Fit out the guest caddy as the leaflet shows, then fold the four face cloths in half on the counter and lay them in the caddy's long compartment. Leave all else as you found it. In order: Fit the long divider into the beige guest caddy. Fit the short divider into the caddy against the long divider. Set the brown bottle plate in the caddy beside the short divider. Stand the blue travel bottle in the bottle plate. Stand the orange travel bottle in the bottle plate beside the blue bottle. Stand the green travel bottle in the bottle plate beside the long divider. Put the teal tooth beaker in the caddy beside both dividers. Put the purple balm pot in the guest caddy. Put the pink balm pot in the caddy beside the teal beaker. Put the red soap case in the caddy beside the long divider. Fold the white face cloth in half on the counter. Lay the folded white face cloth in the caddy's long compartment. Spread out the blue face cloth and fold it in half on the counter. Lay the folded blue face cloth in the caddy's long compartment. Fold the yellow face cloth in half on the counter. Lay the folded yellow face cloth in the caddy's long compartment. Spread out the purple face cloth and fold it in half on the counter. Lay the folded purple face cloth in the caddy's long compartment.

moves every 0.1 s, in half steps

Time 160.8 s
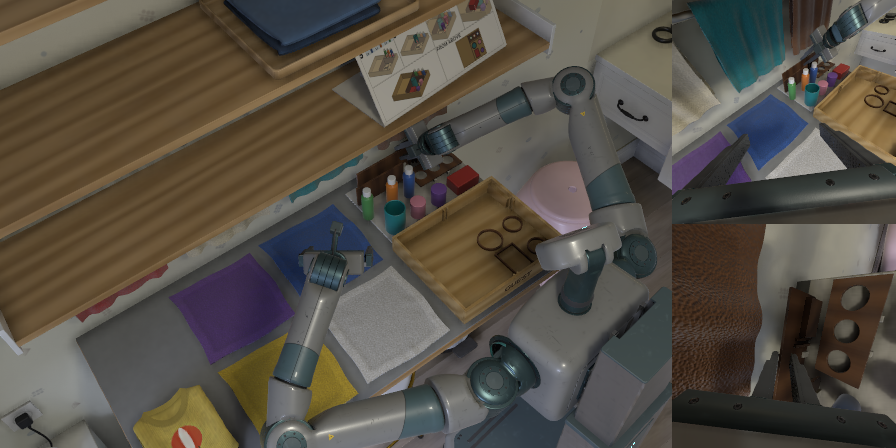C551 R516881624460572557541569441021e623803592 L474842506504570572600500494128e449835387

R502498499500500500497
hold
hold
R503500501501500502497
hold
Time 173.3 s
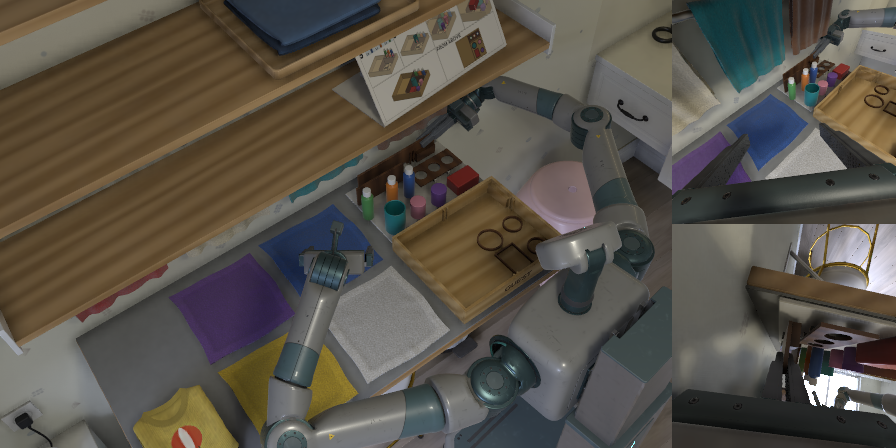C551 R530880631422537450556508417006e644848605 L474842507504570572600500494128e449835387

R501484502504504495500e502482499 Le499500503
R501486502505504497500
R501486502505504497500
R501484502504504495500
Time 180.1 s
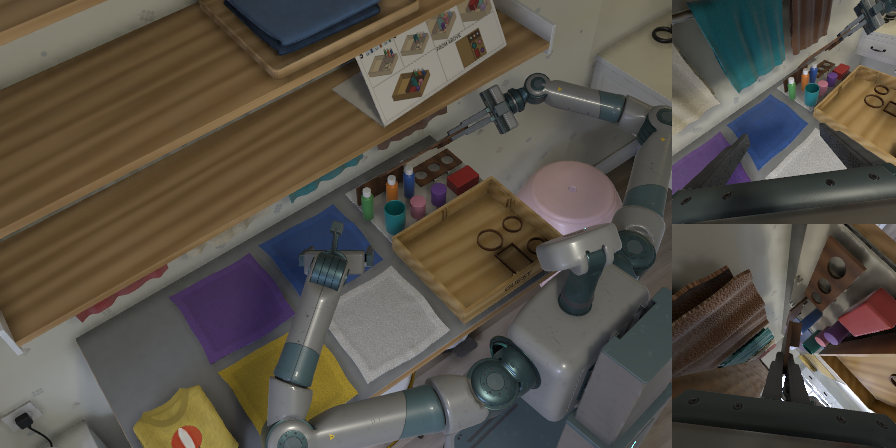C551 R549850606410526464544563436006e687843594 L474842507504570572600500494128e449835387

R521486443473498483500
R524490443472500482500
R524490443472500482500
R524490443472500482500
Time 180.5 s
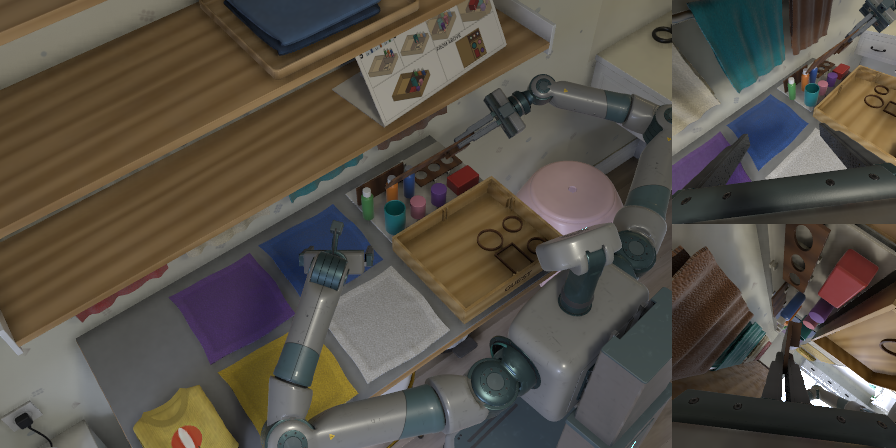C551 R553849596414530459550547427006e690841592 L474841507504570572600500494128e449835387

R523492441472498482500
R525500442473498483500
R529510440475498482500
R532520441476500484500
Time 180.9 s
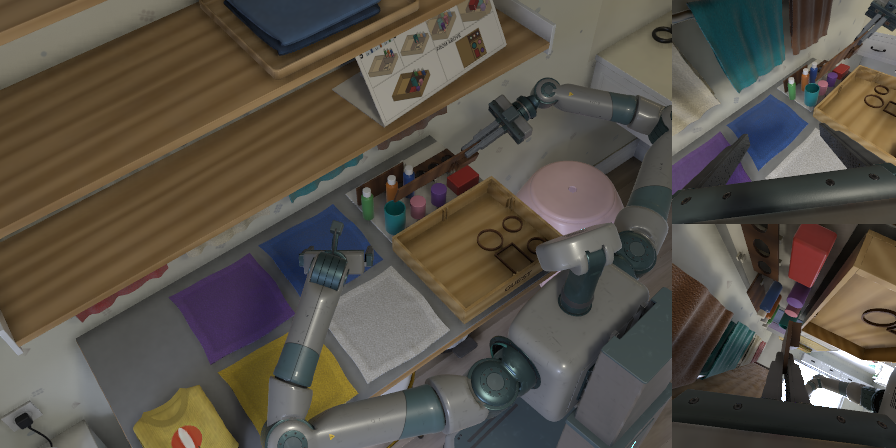C551 R557849586417532454555529422006e693841591 L474842507504570572600500494128e449835387

R533528440477500486500e528504485
R534532441477500486500
R533532442479498485500
R531538448480498486500
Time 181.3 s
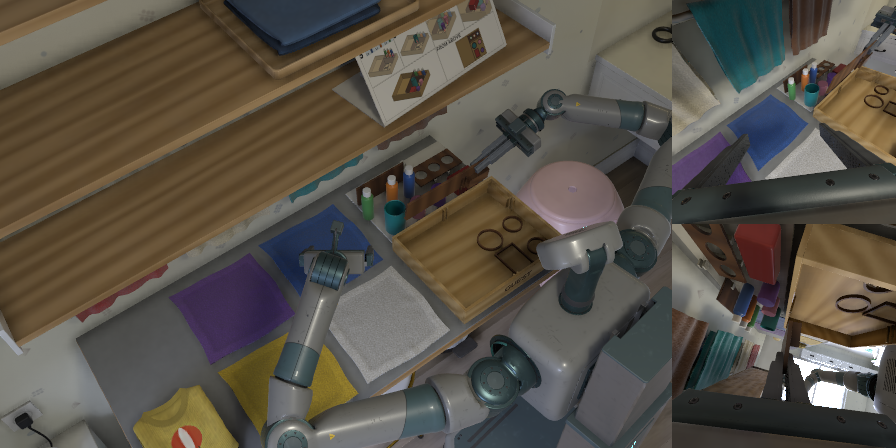C551 R562853578420533451556515419006e698842588 L475841507504570572600500494128e449835387

R527542453484498489500
R523550465488500491500
R518558475492500495500
R513564483496500498500
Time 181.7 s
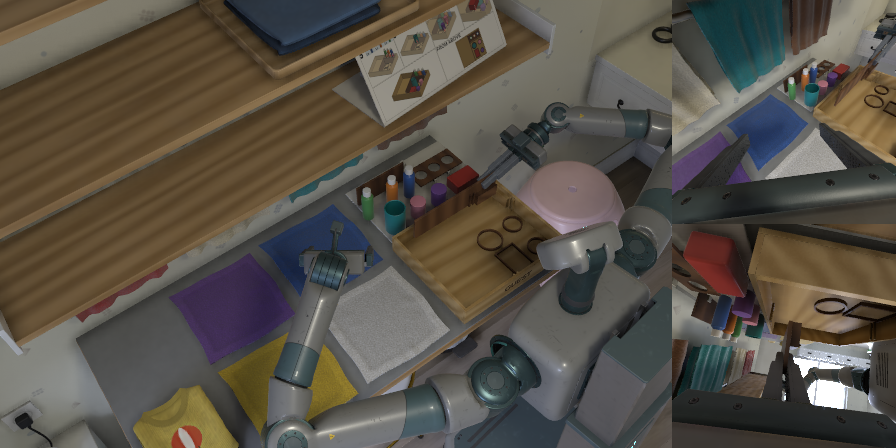C551 R567863570422534447557503418006e702844586 L474842507504570572600500494128e449835387

R510566487497500499500
R510562487496500498500
R510554489
R508542490
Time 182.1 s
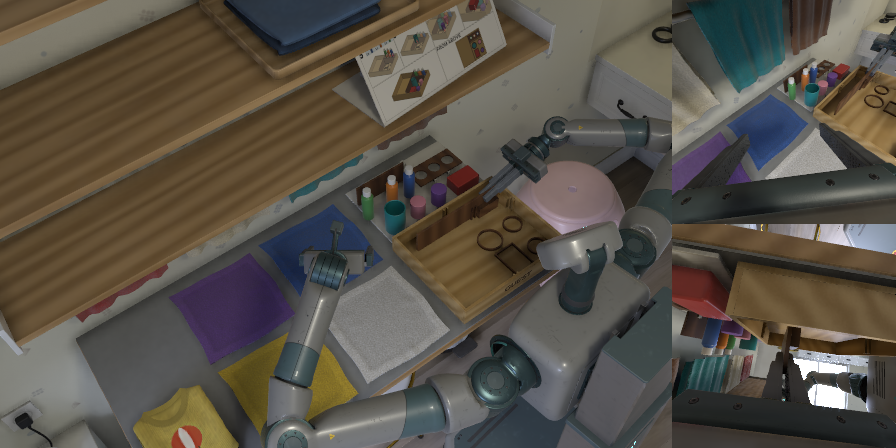C551 R568874568423533446557501418006e703848585 L474842507504570572600500494128e449835387

R505532492
R504518495
hold
hold
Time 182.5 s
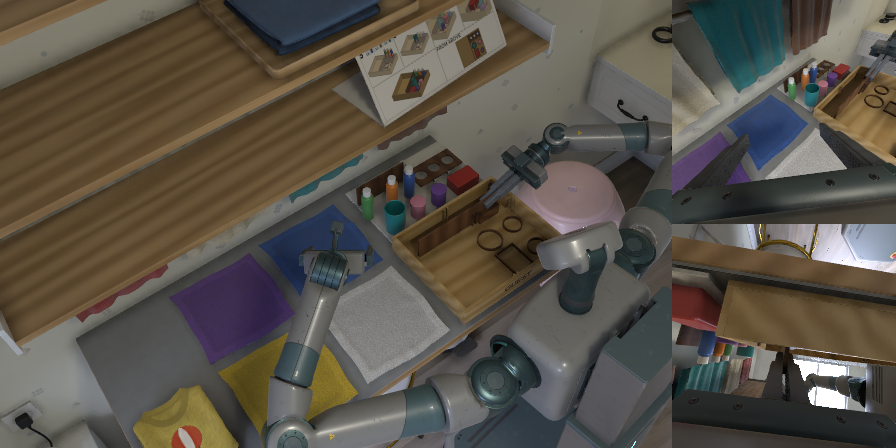C551 R569878567423534446557500418006e704849584 L474842507504570572600500494128e449835387

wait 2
R499498498
R499500498
R499502498
R501504497
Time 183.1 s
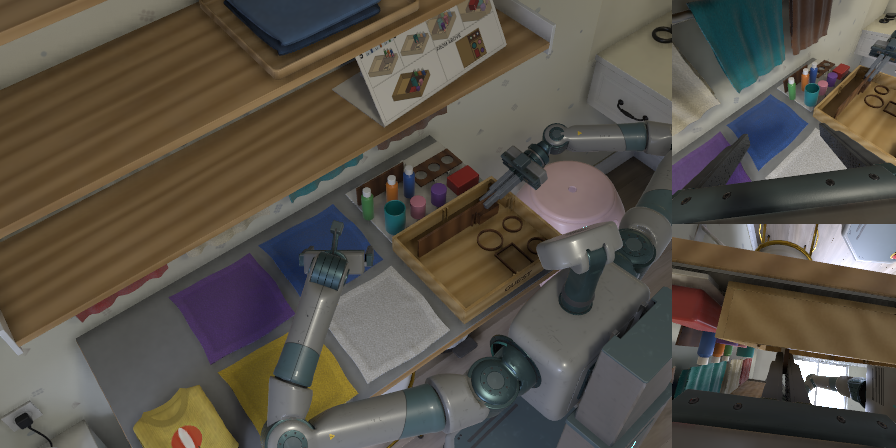C551 R569879567423534446557501418006e704849584 L474842507504570572600500494128e449835387

R501504497
R501504497
R502502499
R502502499
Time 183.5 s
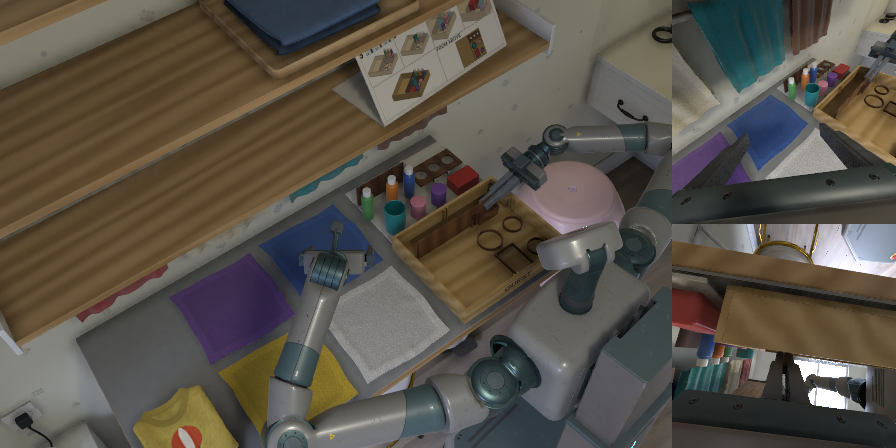C551 R569880567423534446557501418006e704849585 L474842507504570572600500494128e449835387

R502502499
R501504497
R501504497
R501504497500500500500
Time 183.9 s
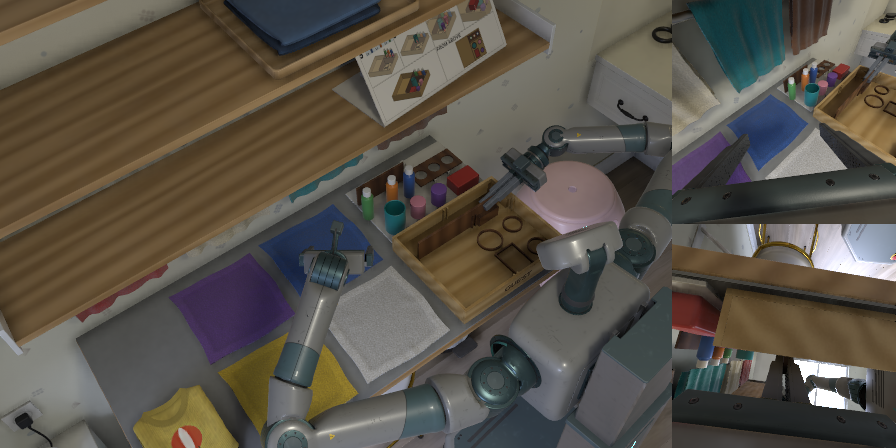C551 R569881567423534446557500418006e703849585 L474842507504570572600500494128e449835387

R501504497
R502498499
hold
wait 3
R501498497
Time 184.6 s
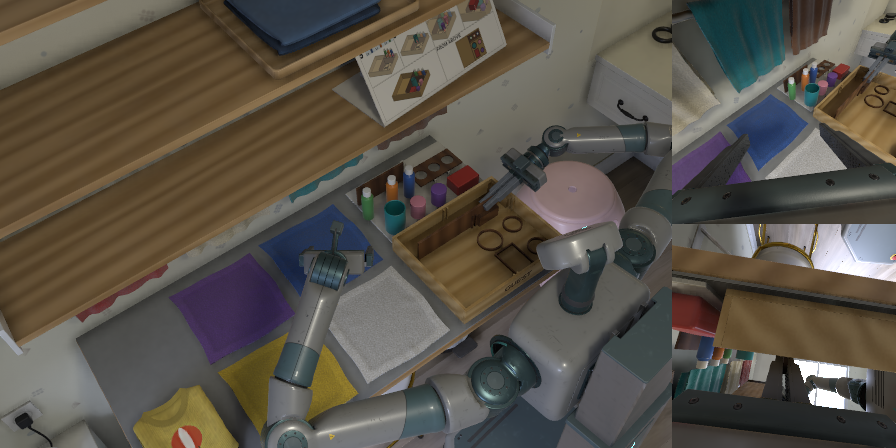C551 R569881567423534446557500418006e703849585 L474842507504570572600500494128e449835387

R501498497500500500514
hold
hold
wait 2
R499498498502500496500
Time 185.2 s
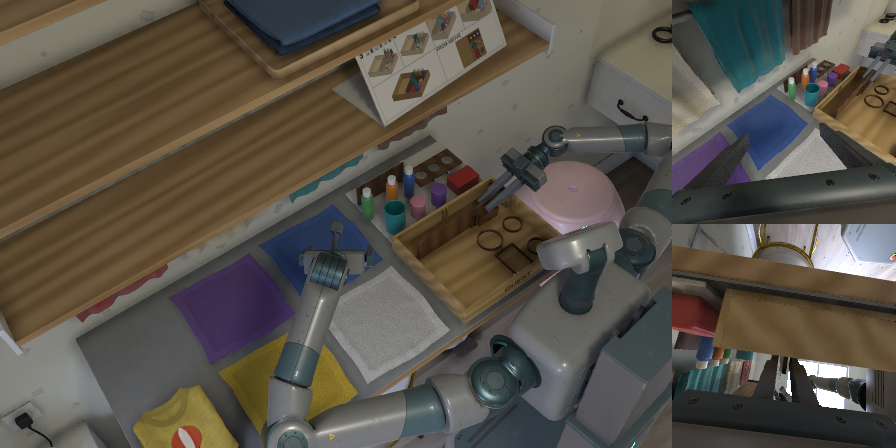C551 R569881567423534446557500418020e703849585 L474842507504570572600500494128e449835387

R499496498505500492500
R498492497509500488500
R498490497511500484500
R497490495514500480500
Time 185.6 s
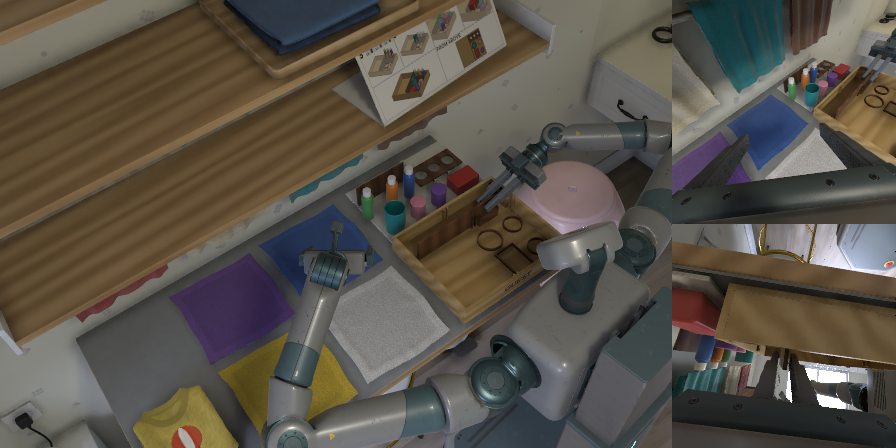C551 R568880567425541448557500418020e702848585 L474842507504570572600500494128e449835387

R494490494516500476500
R492494491518500472500
R489496490520500471500
R488498488520500471500
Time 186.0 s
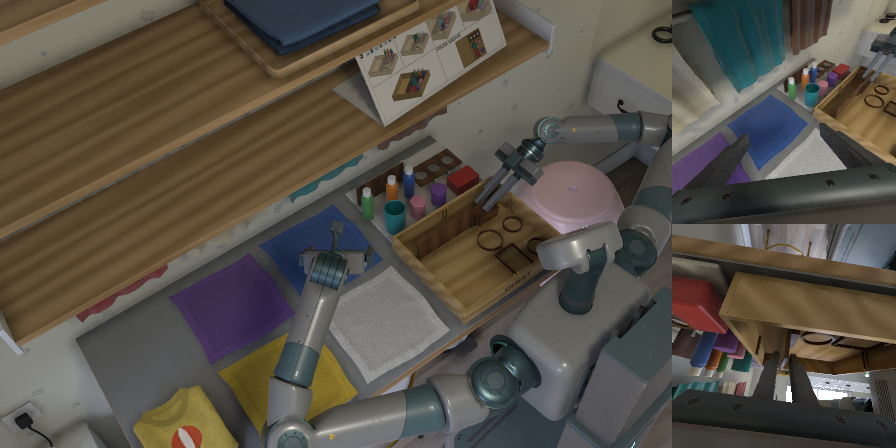C551 R567879566433557453557499418020e697843589 L474842507504570572600500495128e449835387

R488500488521500473500
R487500490519500474500
R488500491519502474500
R488498491520502471500e438442522
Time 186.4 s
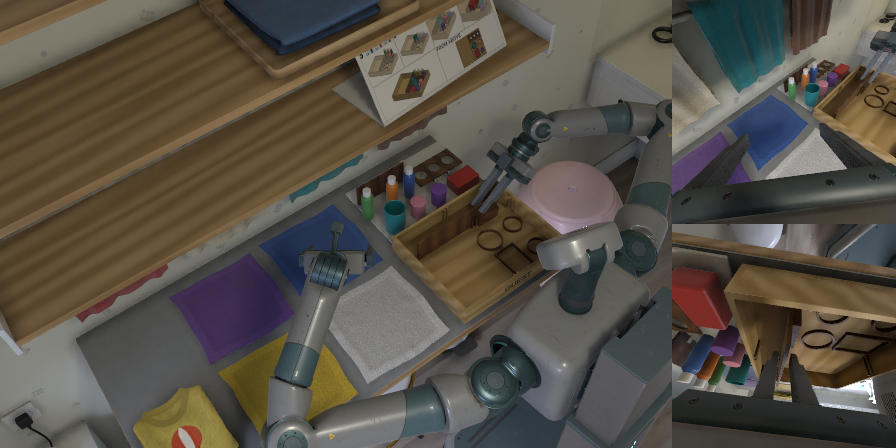C551 R565880565443572460557500418020e688836593 L474842507504570572600500495128e449835387

R489498490520500471500e432436519
R489498490520500471500
R489500490520500471500
R488500488520500471500
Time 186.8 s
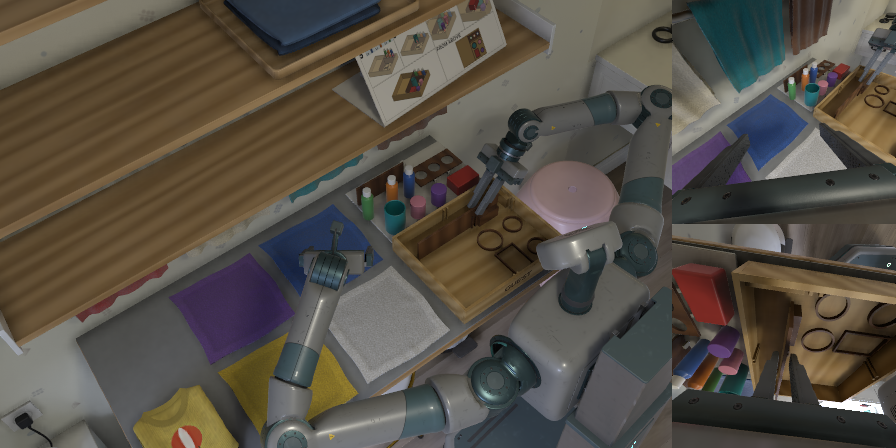C551 R563880563456585470557500418020e676825596 L474842507504570572600500495128e449835387

R484500486518500472500
R483502484519500474500
R483502484519500474500
R484504486520500471500
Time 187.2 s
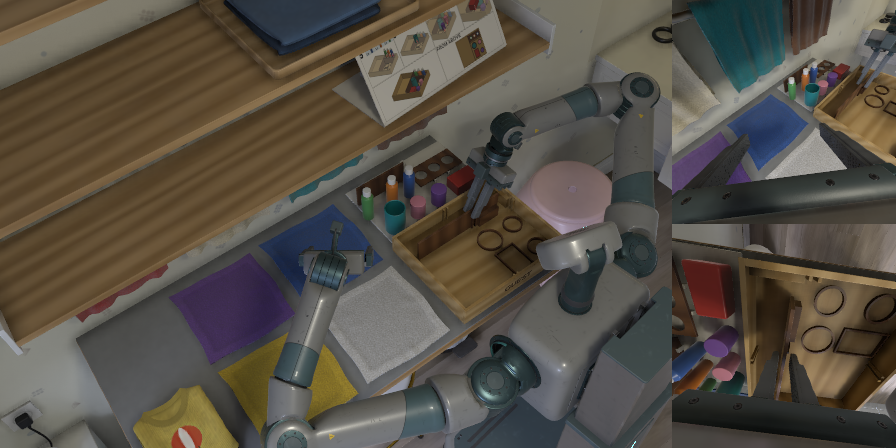C551 R560880561471594480557500418020e661815597 L474842507504570572600500495128e449835387

R483502487520500471500
R483502487520500471500e397438486
R484500486519498474500e398442478
R488506488518498475500
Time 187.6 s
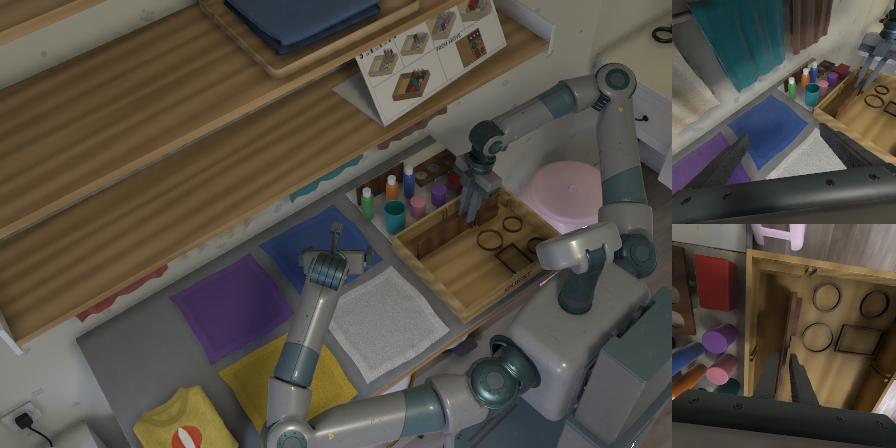C551 R557881559486598490557500418020e644804594 L474842507504570572600500495128e449835387

R492514491515500479500
R494518494513500483500
R498518497509500488500
R501514497505500492500
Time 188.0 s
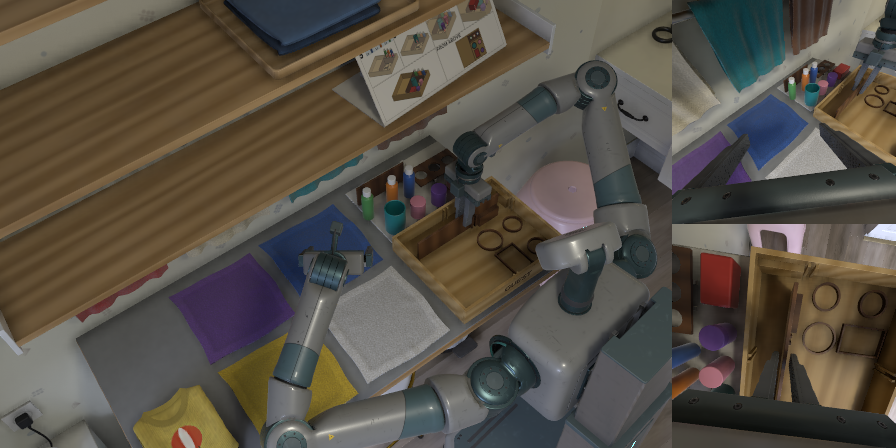C551 R555883558499600499557500418020e632800592 L474842506504570572600500495128e449835387

hold
hold
hold
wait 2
R503498501501500502480
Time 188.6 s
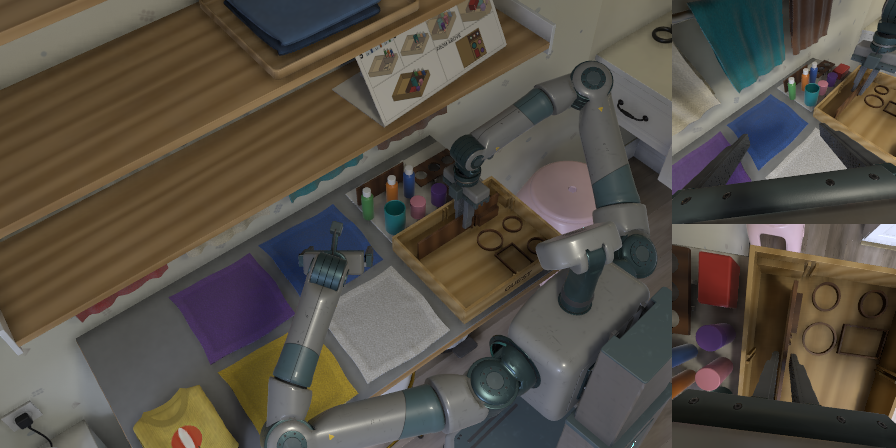C551 R555885558501600500557500418020e631800592 L474842506504569572600500494128e450835387

hold
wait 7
R503498501
hold
hold
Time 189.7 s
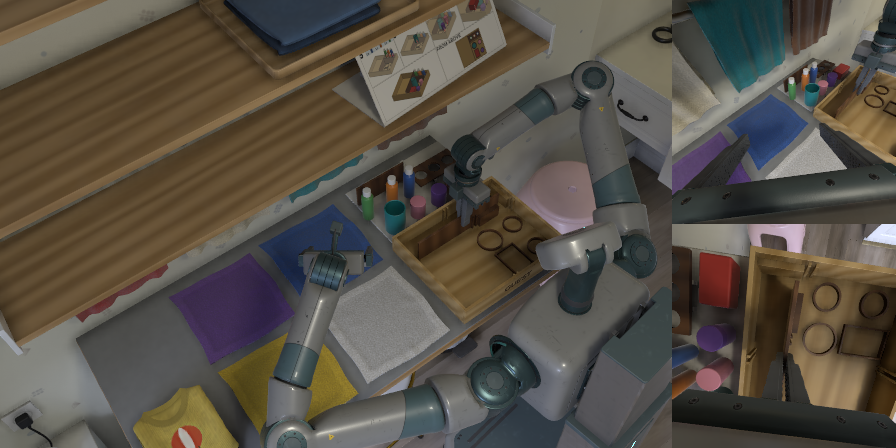C551 R555885558500600500557500418005e631800592 L474842506504570572600500494128e449835387

R504490500
R503482498500498500500
R503468498
R503460498500498500500
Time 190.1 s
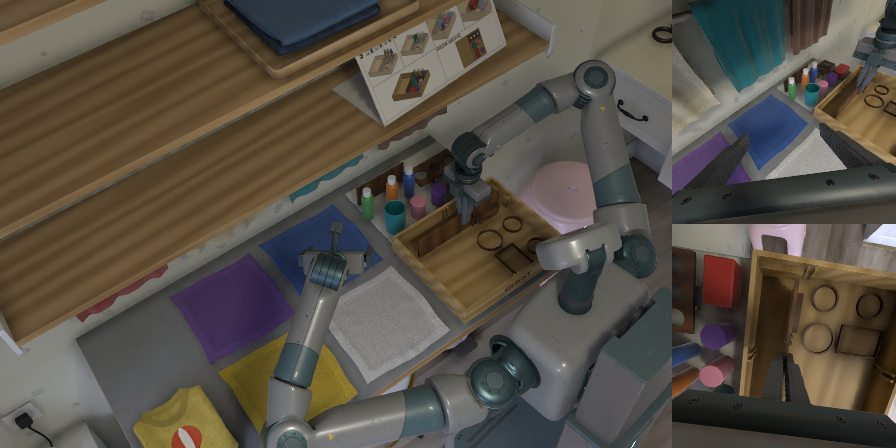C551 R555881558500600500558500418005e632799591 L474842506504570572600500494128e449835387

R505448497500498500500
R505442497500496500500e509476488
R504440495e509474485
R504442495500494500500e508476486
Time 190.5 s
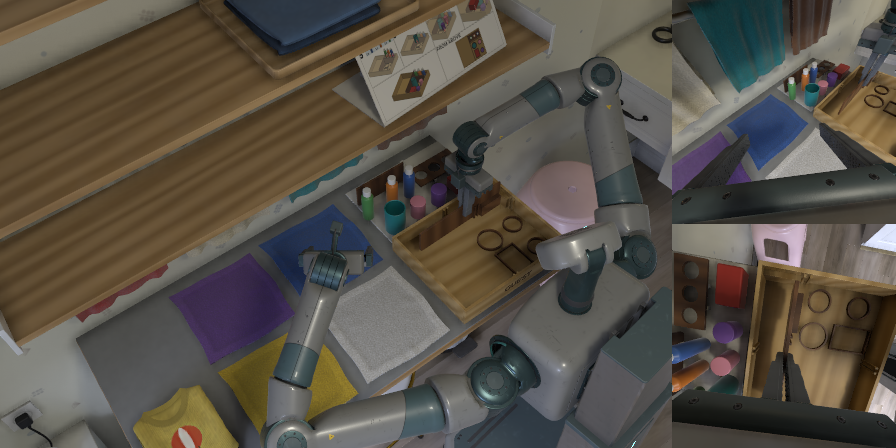C551 R555872557500600500559500419005e634795589 L474842506504570572600500494128e449835387

R506458491500486500500e505488492
R506472491500474500500e502498499
R508488490500466500500e498506504
R507494489500462500500e497510507
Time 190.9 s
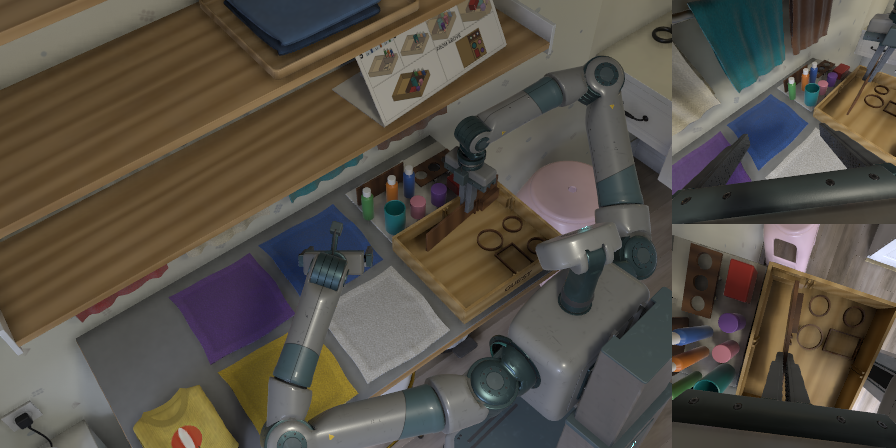C551 R556868556500600500571500429005e634793588 L474842506504569572600500494128e449835387

R509498488500462500500e495512508
R509498488500462500500e497512507
R509498488500462500500e497512507
R509498488500460500500e497512507
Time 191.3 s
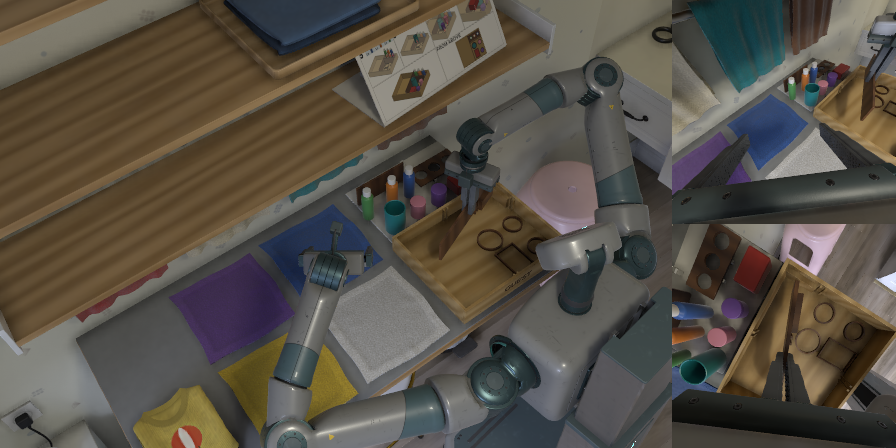C551 R557868554500600500585500447005e634795589 L474842506504570572600500494128e449835387

R509498488500460500500e495512508
R509498488500460500500e495512508
R509498488500462500500e494510506
R509498485500462500500e494510506
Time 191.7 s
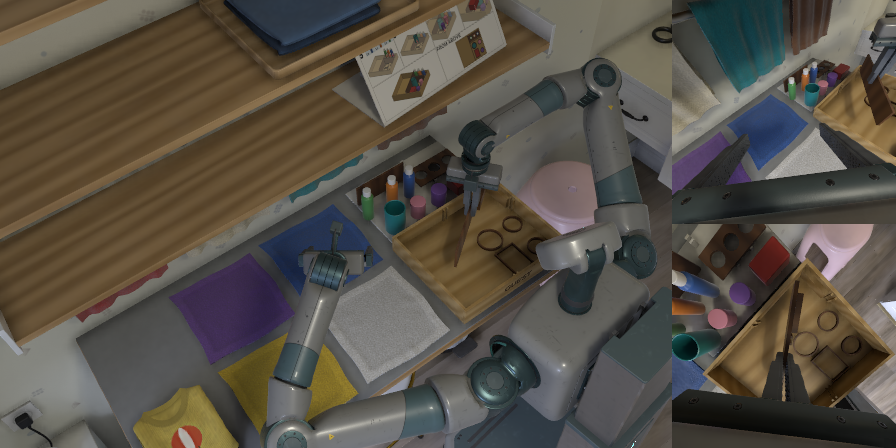C551 R558868552500600500595500469005e634797590 L474842506504569572600500494128e449835387

R509498485499462498500e494510506
R508498486500460500500e494512506
R509498488500460500500e494512506
R509498488500462500500e497512507
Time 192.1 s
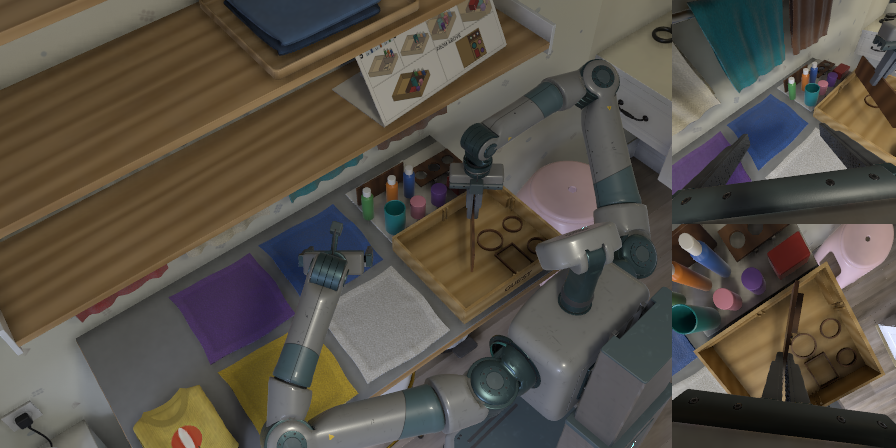C551 R559868550500600500599500489005e633798591 L474842506504570572600500494128e450835387

R509498488500462500500e497510507
R509500488500462500500e494512506
R509498488500460500500e494512506
R509498488500460500500e494512506
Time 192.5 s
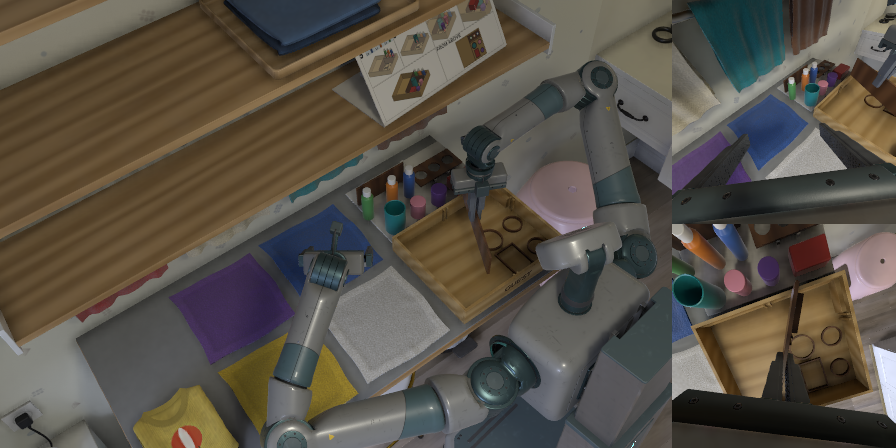C551 R560868547500600500599500515005e633800592 L474842506504570572600500494128e449835387

R509498488498462501500e494512506
R509498488500462500500e494510506
R509498488500462500500e494512506
R509500488500460500500e491512505
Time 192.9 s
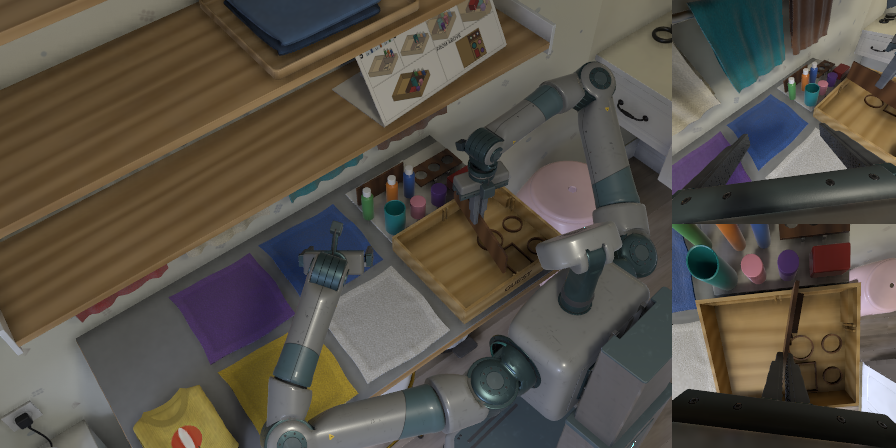C551 R561868545500600500593500538005e632801593 L474842506504570572600500494128e449835387

R507506489500464500500e493514507
R505510492500468500500
R505514497500476500500
R502512499500482500500
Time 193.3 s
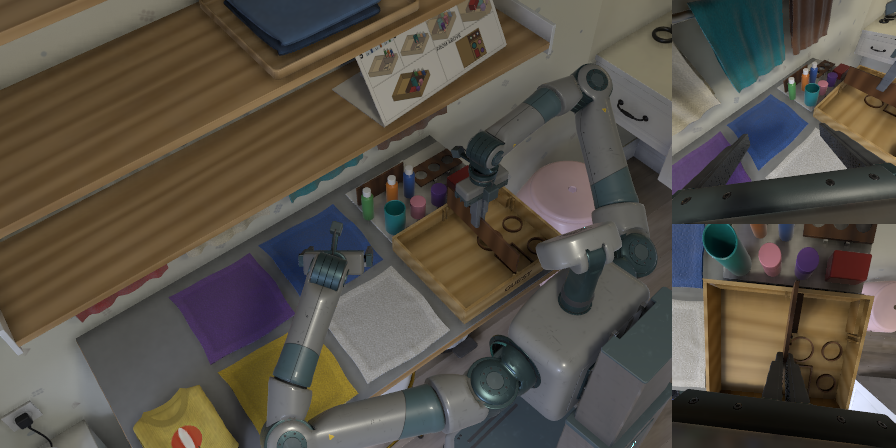C551 R562870544500600500584500554005e631804594 L474842506504569572600500494128e449835387

R503508501
hold
R503500498500498500500
hold
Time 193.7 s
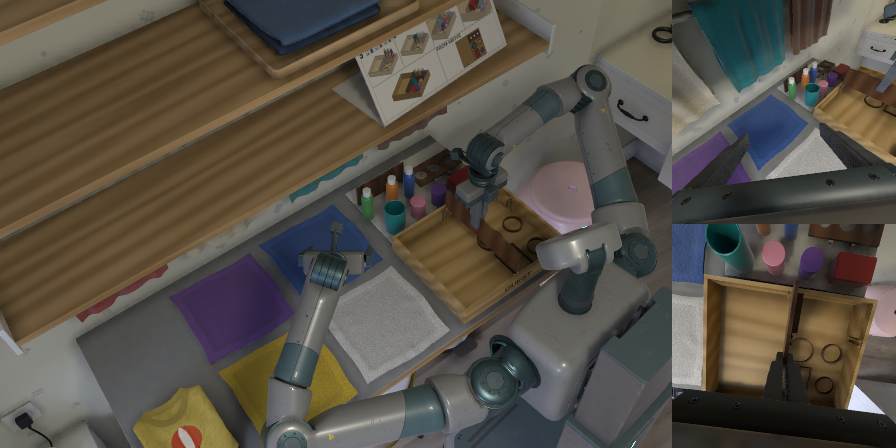C551 R562871544500600500582500557005e630805594 L474842506504570572600500494128e449835387

hold
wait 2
R501502502
R500504500
R500506500499498503500
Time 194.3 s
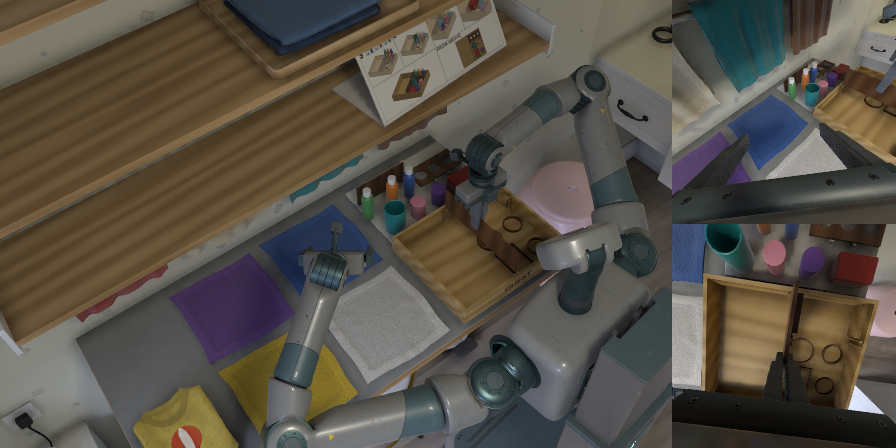C551 R562871544500600500582500557005e630805594 L474842506504570572600500494128e450835387

R500504500
R503504501
R503504501500500500500
R503506501
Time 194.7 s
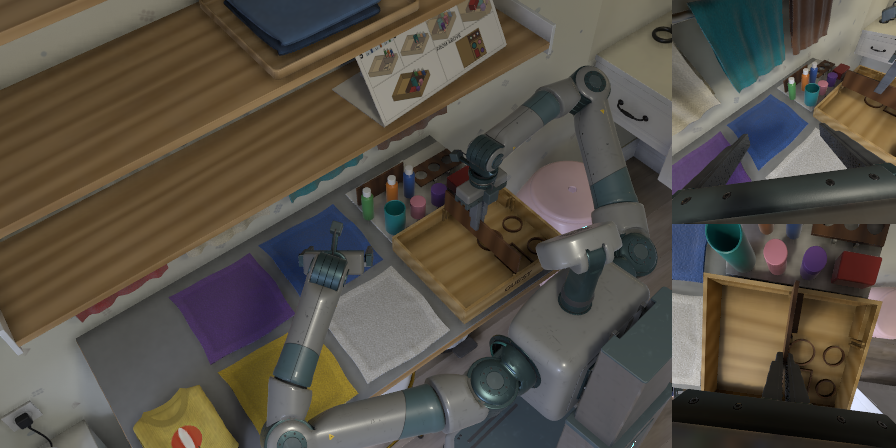C551 R562872544500600500582501558005e630806595 L474842506504570572600500494128e450835387

R502506499
R502506499
R502498499
hold
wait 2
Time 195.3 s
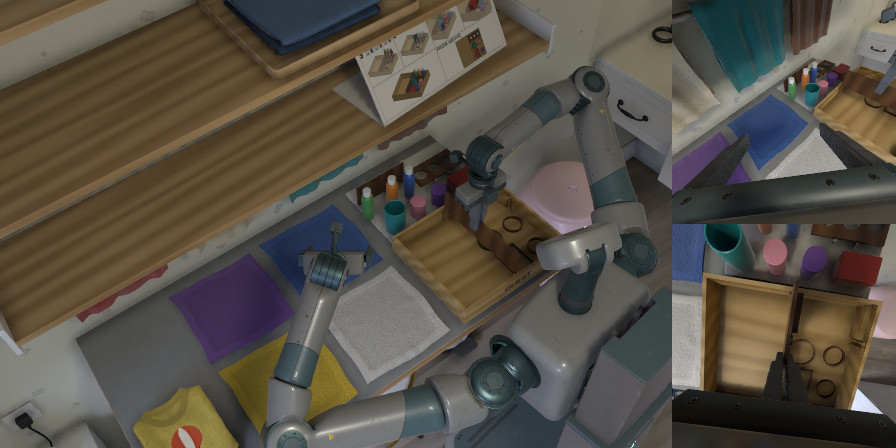C551 R561873544500600500582500558005e630807595 L474842506504570572600500494128e449835387

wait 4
R504498500
hold
hold
R502498499500502500500
R502500499
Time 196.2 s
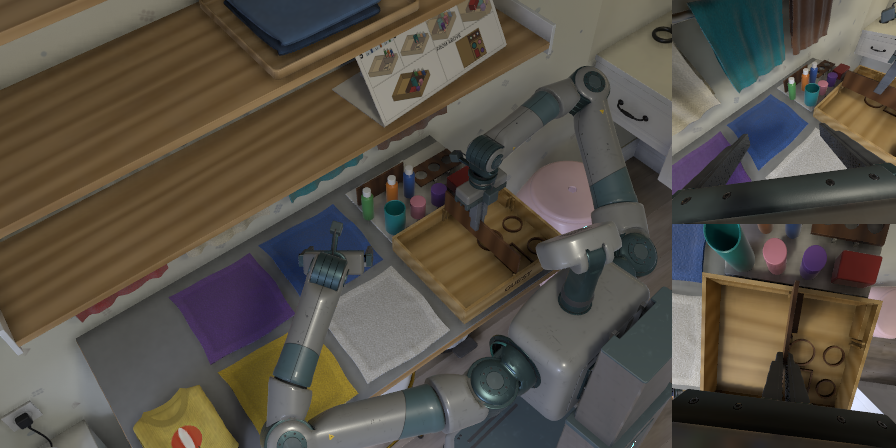C551 R561873544500600500582500557005e630807595 L474842506504570572600500494128e449835387

R502502499
R503504501
R503504501
R503506501
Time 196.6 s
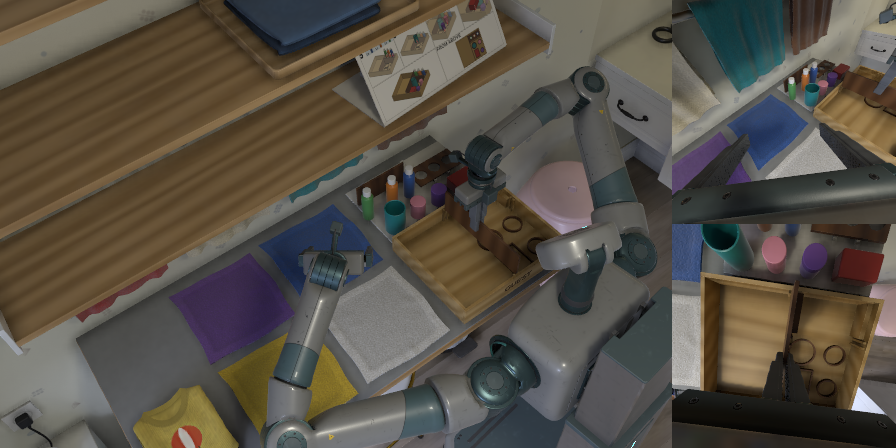C551 R561873544500600499582500557005e630807595 L474842506504569572600500494128e449835387

hold
R502506499
R503506498
R503508498
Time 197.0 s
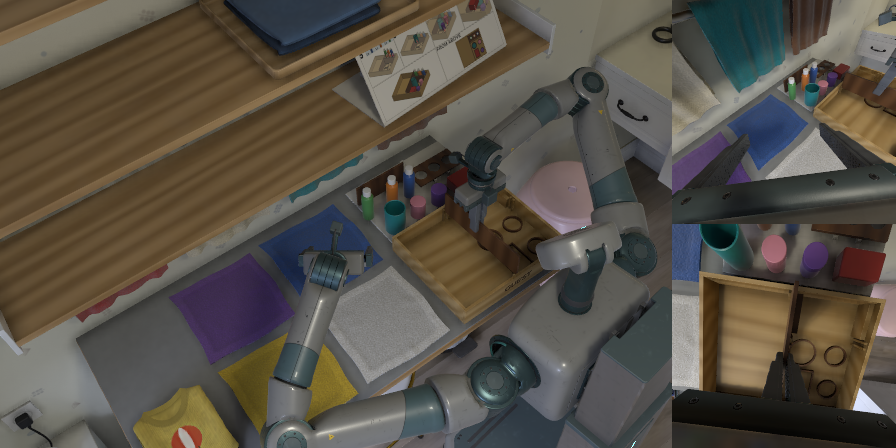C551 R561874544500600499582500557005e630808595 L474842506504570572600500494128e450835387

R503508501
R504510500
R504512500
R503514498
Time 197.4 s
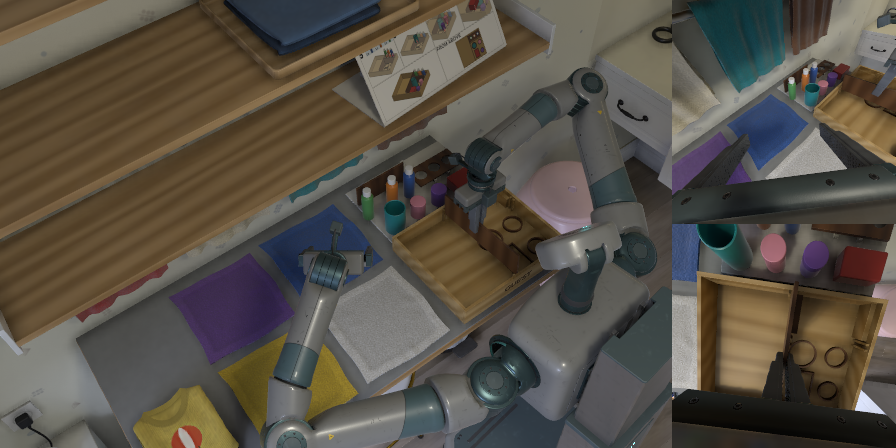C551 R561875545500600499582501557005e630809596 L474842507504570572600500494128e449835387

R503496498500500500500
hold
R505488497501500502500
hold
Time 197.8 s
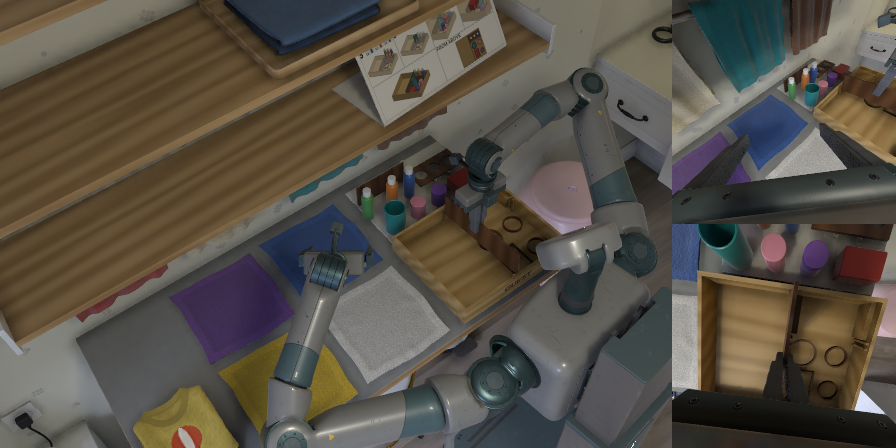C551 R561875544500600499582501557005e630809596 L474842506504569572600500494128e450835387

R503498501
hold
hold
R503498501502500499500
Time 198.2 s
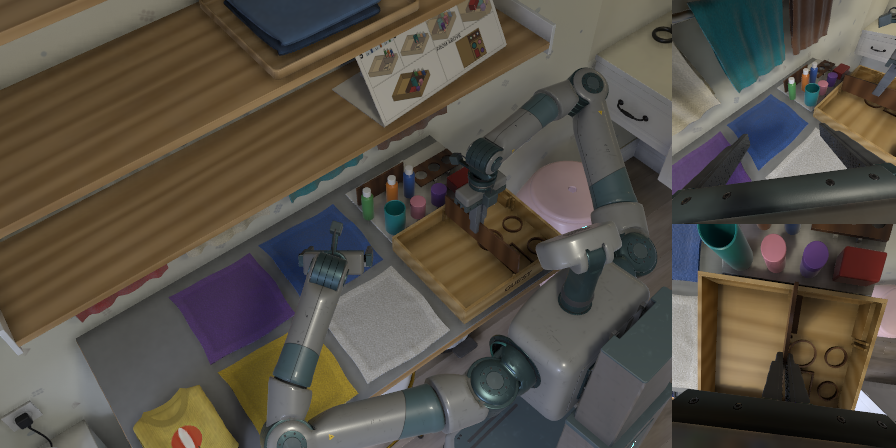C551 R561875544500600499582501557005e630809596 L474842506504570572600500494128e450835387

R501498502
hold
R499496503
R500496504
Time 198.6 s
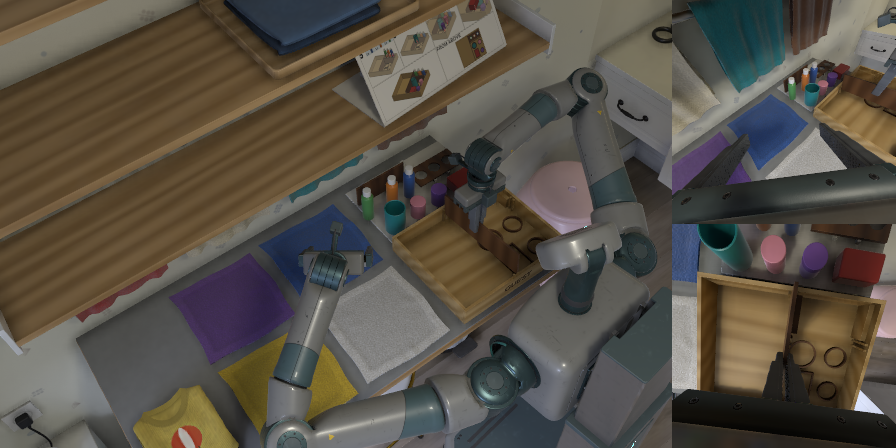C551 R561875545500600500582500557005e629808596 L474842506504570572600500494128e449835387

hold
R501498502503500501500
R503500501
hold
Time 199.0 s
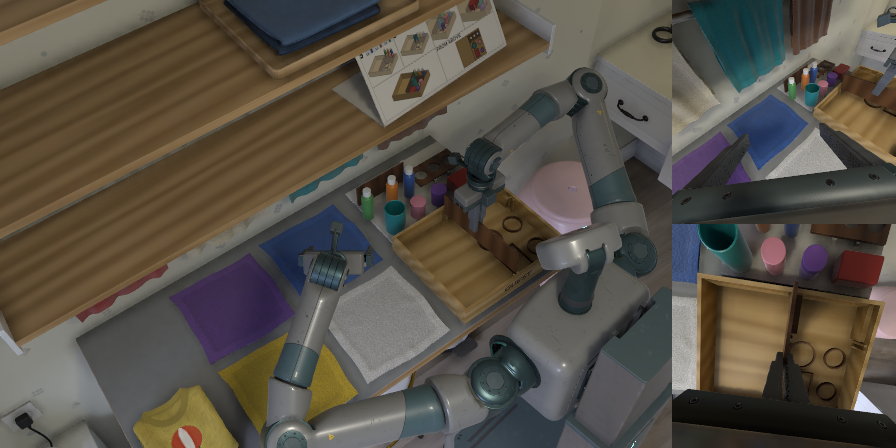C551 R561875545500600501582499557005e629808595 L474842506504569572600500494128e449835387

R503500501501500502500
R503500501501500502500
hold
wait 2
R502498499
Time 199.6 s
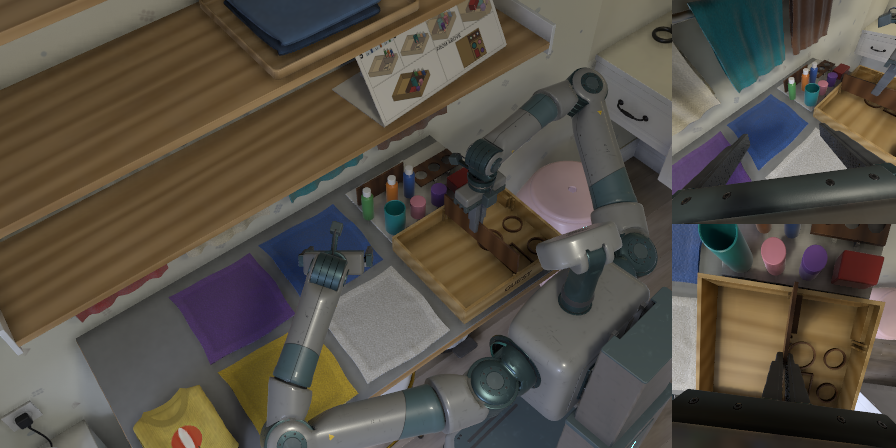C551 R561875545500600501582500557005e629808596 L474842506504569572600500494128e449835387

hold
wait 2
R502500499501500502500
hold
hold
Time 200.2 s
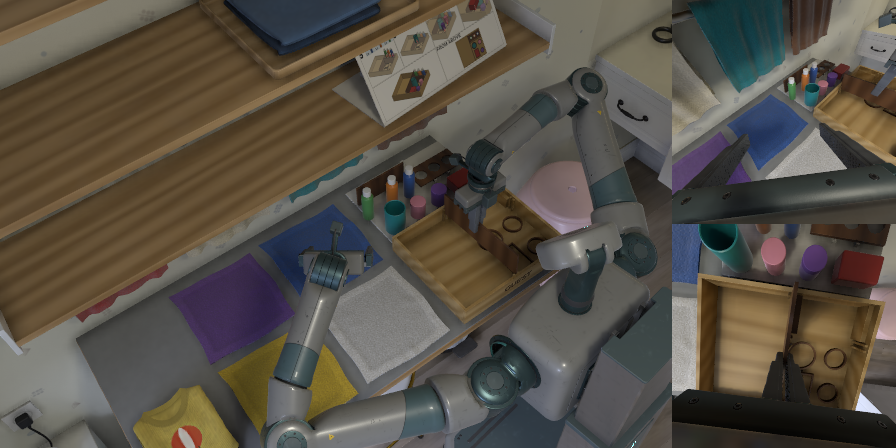C551 R561876545499600502582500557005e629808595 L474842506504570572600500494128e449835387

hold
R503500501503500501500
hold
R503500501
R503500501501500502500
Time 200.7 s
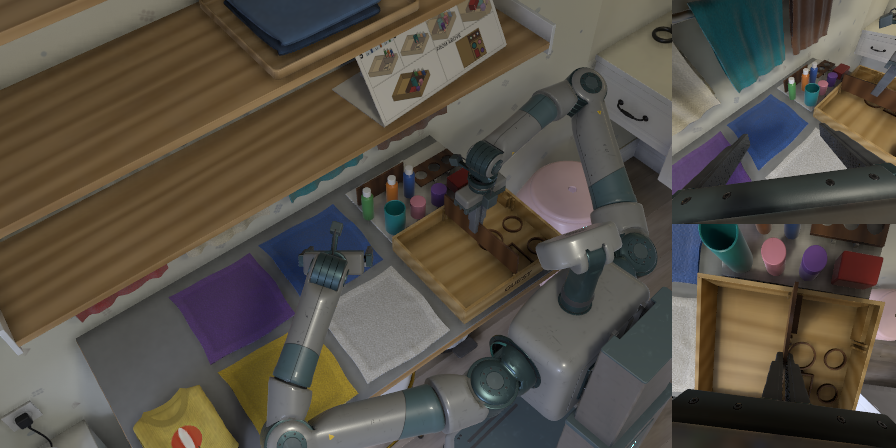C551 R561876545499600502582499557005e629808595 L474842506504569572600500494128e449835387

hold
R502500499501500502500
R502500499501500502500
R502502499504500502500
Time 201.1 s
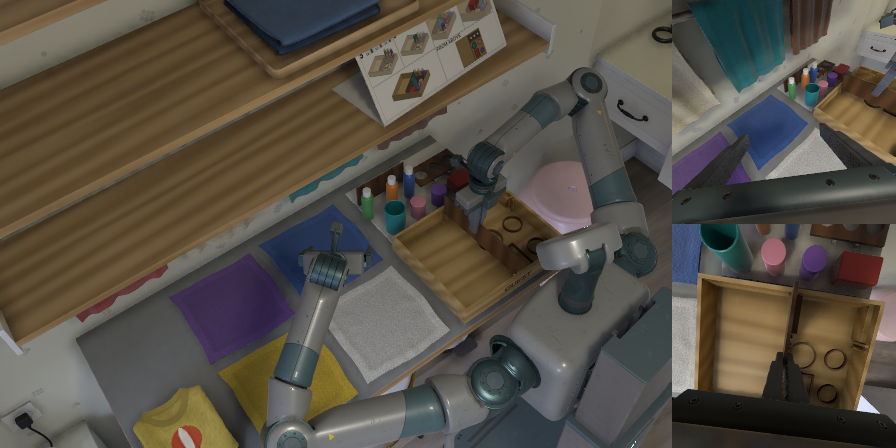C551 R561876545498600503582500557005e629808595 L474842506504570572600500494128e449835387

hold
R503502501
R503502501504500502500
hold
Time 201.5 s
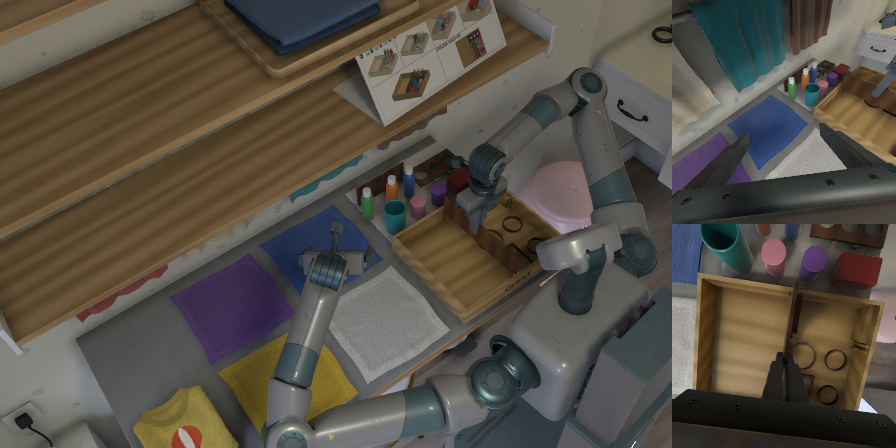C551 R561877545497600505582499557005e629808595 L474842506504569572600500494128e449835387

R503502498504500502500
hold
R503502498504500502500
R502502499502500503500
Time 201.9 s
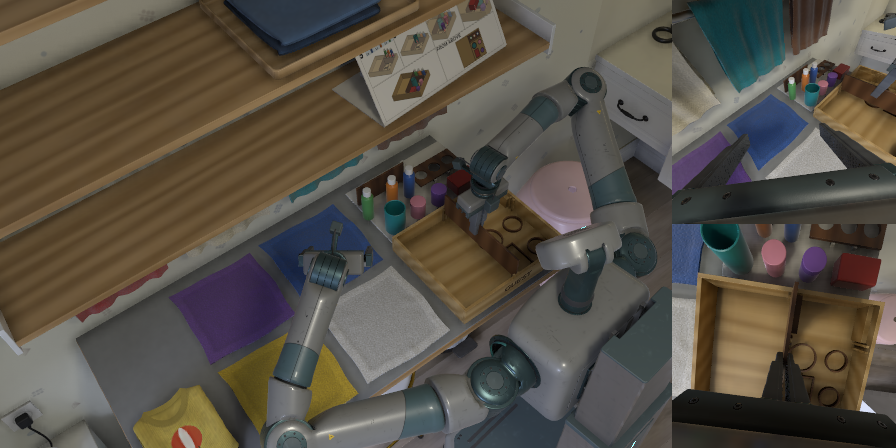C551 R561877545496600507582499557005e628808595 L474842507504570572600500494128e449835387

R502502499502500503500
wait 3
R503498501
hold
R503502501
